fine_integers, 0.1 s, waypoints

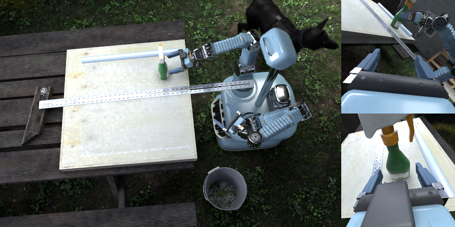R 551 -60 902, 91 1 -42, 1 -100 0, 94. L 301 234 841, 61 -78 -15, -69 -61 38, 94. Camera 550 877 2429, 1 -39 -92, -100 8 -5
55124,-5990,90196,-26434,-105,-16876,9400,30121,23405,84056,18595,-4861,13099,9400

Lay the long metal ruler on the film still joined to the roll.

56221,-6130,89545,-26510,-161,-16822,9400,30140,23344,84055,18593,-4872,13102,9400
